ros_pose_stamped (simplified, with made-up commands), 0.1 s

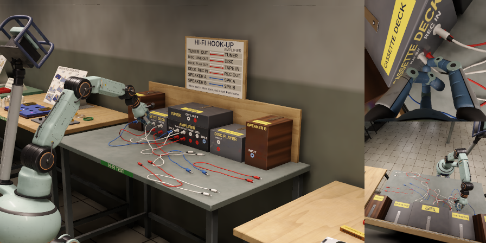R 712 106 84, 64 0 -77, -77 -1 -64, 17, tips 0 28 102, 10 7 144, -6 7 142. Base. Camera -935 -1950 745, 66 71 -24, 73 -68 0
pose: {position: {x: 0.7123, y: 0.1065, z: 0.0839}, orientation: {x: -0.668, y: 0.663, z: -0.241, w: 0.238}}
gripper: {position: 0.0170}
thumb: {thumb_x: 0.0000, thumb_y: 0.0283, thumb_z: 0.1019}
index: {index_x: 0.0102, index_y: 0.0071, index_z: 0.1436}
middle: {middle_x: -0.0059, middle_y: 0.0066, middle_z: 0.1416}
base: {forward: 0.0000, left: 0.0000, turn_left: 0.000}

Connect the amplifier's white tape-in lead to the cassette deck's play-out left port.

pose: {position: {x: 0.7224, y: 0.1055, z: 0.0850}, orientation: {x: -0.666, y: 0.661, z: -0.244, w: 0.242}}
gripper: {position: 0.0039}
thumb: {thumb_x: 0.0000, thumb_y: 0.0272, thumb_z: 0.0995}
index: {index_x: -0.0020, index_y: 0.0008, index_z: 0.1361}
middle: {middle_x: 0.0073, middle_y: -0.0047, middle_z: 0.1315}
base: {forward: 0.0002, left: 0.0000, turn_left: 0.000}
